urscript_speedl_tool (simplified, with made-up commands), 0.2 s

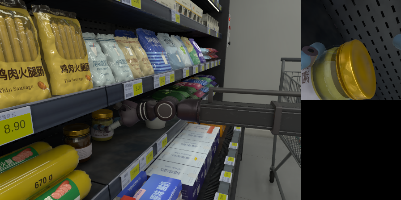R -172 232 790, -93 21 31, 17 -49 85, 96, tips 0 -46 147, 59 34 147, -45 29 148. Camera 319, 0 21 98, 100 -1 0

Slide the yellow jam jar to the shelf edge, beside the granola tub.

speedl(in_tool([-0.025, 0.030, -0.143, -0.08, 0.04, 0.00]), a=5)
rq_move(109)
set_thumb([0.000, 0.000, 0.000])
set_index([0.000, 0.000, 0.000])
set_middle([0.000, 0.000, 0.000])
